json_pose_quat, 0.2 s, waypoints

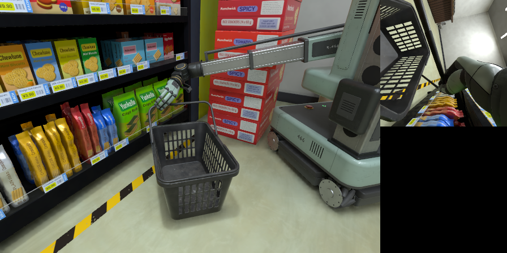R 170 870 351, -22 70 -68, -96 -2 29, 0, tips 16 40 124, 21 51 125, 4 55 126, -12 49 122. Camera -718 933 707, 87 -19 -46, -22 -98 0
{"arm": {"position": [0.170, 0.870, 0.351], "rotation": [0.168, -0.612, 0.681, 0.366], "gripper": 0.000, "thumb": [0.016, 0.040, 0.124], "index": [0.021, 0.051, 0.125], "middle": [0.004, 0.055, 0.126], "ring": [-0.012, 0.049, 0.122]}}

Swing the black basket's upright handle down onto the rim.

{"arm": {"position": [0.219, 0.871, 0.274], "rotation": [0.166, -0.609, 0.683, 0.369], "thumb": [0.016, 0.050, 0.121], "index": [0.020, 0.045, 0.123], "middle": [0.004, 0.050, 0.124]}}
